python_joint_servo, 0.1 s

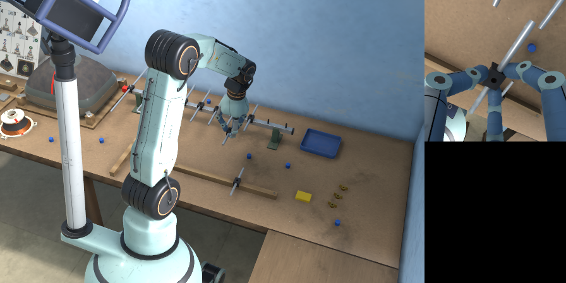R joints 14 4 114 9 52 70, 387 -71 861, 0 8 -100, 1 -100 -8, 22, tips 0 -17 146, 18 9 147, -18 9 147. Torso joints 110. Base. Camera -751 -471 1915, 68 28 -68, 38 -92 0
arm.servo_j([0.237, 0.071, 1.985, 0.165, 0.902, 1.227])
arm.gripper.move(0.022)
arm.move_thumb(0.000, -0.017, 0.146)
arm.move_index(0.018, 0.009, 0.147)
arm.move_middle(-0.018, 0.009, 0.147)
torso.move(0.110)
base.move(0.000, 0.000, 0.000)

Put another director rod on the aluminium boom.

arm.servo_j([0.274, 0.200, 1.793, 0.163, 0.964, 1.200])
arm.gripper.move(0.008)
arm.move_thumb(0.000, -0.010, 0.143)
arm.move_index(0.004, 0.003, 0.141)
arm.move_middle(-0.004, 0.002, 0.140)
